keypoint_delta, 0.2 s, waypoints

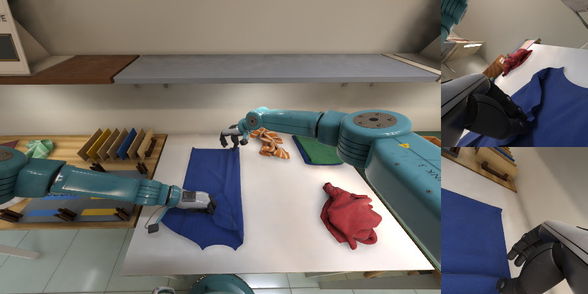R 40 488 476, 0 100 0, -78 0 63, 32, tips 15 24 124, 21 70 126, 4 70 125. L -38 533 202, 38 93 4, -92 38 -8, 0, tips 15 -39 126, 22 -51 126, 7 -48 125. Base. Head -1 46. Camera 1338, 0 72 70, 100 0 0

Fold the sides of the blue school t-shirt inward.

R500500500496500503503500497t500500500m500500500 L499500502t504464482i496523488m497511493 B500500500
